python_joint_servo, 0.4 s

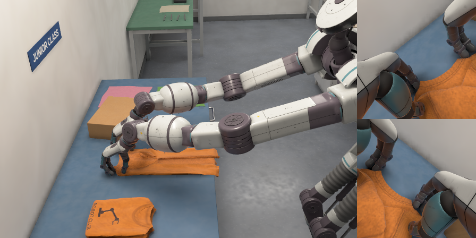R joints 85 14 -47 50 36 -60 19, 1006 -123 822, -4 0 -100, 99 12 -3, 32, tips 21 32 153, 30 84 155, 6 84 155. L joints 102 11 -91 41 66 -47 32, 1020 41 822, -4 0 -100, -99 13 4, 31, tips 21 -32 153, 30 -84 154, 6 -83 155. Torso joints 455. Base. Camera 687 1425 1892, 3 -86 -51, -100 -2 -4
right.servo_j([1.489, 0.252, -0.822, 0.878, 0.624, -1.054, 0.324])
right.gripper.move(0.032)
right.move_thumb(0.021, 0.032, 0.153)
right.move_index(0.030, 0.084, 0.155)
right.move_middle(0.006, 0.084, 0.155)
left.servo_j([1.782, 0.192, -1.587, 0.718, 1.148, -0.815, 0.560])
left.gripper.move(0.031)
left.move_thumb(0.021, -0.032, 0.153)
left.move_index(0.030, -0.084, 0.154)
left.move_middle(0.006, -0.083, 0.155)
torso.move(0.455)
base.move(0.000, 0.000, 0.000)

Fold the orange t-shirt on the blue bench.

right.servo_j([1.474, 0.264, -0.821, 0.907, 0.617, -1.057, 0.336])
right.gripper.move(0.020)
right.move_thumb(0.021, 0.038, 0.153)
right.move_index(0.030, 0.076, 0.155)
right.move_middle(0.006, 0.076, 0.155)
left.servo_j([1.779, 0.209, -1.592, 0.753, 1.130, -0.814, 0.587])
left.gripper.move(0.018)
left.move_thumb(0.021, -0.039, 0.153)
left.move_index(0.030, -0.078, 0.154)
left.move_middle(0.006, -0.074, 0.154)
